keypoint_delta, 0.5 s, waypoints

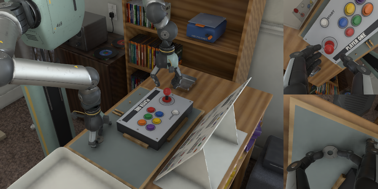R -193 805 783, 1 100 3, 18 -3 98, 32, tips 0 -27 129, 23 93 137, 0 23 130, -23 93 137. L 88 657 961, 1 100 0, -100 1 -6, 50, tips 0 34 145, 23 -33 147, 0 -33 147, -23 -33 146. Base. Camera 819, -1 60 80, 100 2 0

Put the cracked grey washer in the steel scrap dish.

R501500499501500514496501485t500503499i500494504m500495498r500498501 L478468561497500487502501515t500501500i500500500m500500500r500500500 B500500500
